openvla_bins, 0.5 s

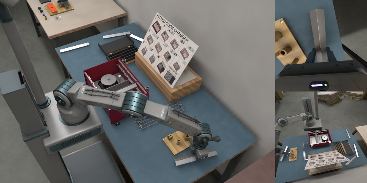R 301 338 1326, 2 69 73, 26 70 -67, 36. Base. Camera 1252, 0 -68 -74

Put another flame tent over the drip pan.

45 93 119 128 121 122 61 128 128 128
